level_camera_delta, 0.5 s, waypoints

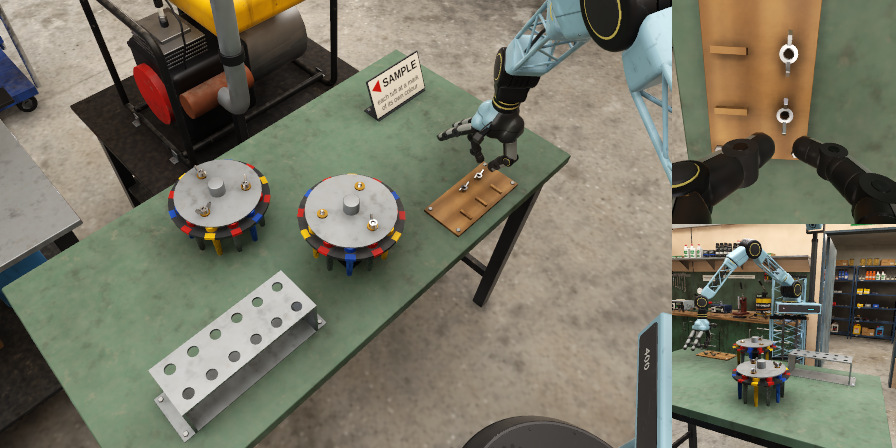R 377 970 917, 0 100 0, -69 0 73, 14, tips 0 -20 176, 30 124 157, 0 18 178, -30 124 158. Base. Camera 1036, 0 80 59, 100 0 0

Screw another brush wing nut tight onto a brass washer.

R498525499500502500501t500500500i500500500m500500500r500501499 B500500500
